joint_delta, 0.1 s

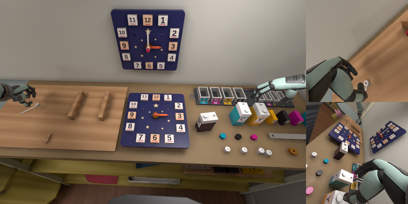R joints 38 86 -27 96 139 -78 -31, 470 -366 153, 0 0 -100, 40 92 0, 50, tips 12 8 104, 18 71 105, 3 71 105. L joints 48 91 -67 81 92 -30 30, 518 555 42, 0 0 -100, -99 -17 0, 13, tips 14 -22 91, 15 -57 92, 5 -37 62. Torso joints 225. Base. Head 3 44. Camera 150 4 541, 61 4 -79, 5 -100 -1

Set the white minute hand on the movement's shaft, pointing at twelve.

R500500500500500500500499t500500500i500499500m500500500 L499498500498500502498501t500500500i500501500m500500500 B500500500 E500500
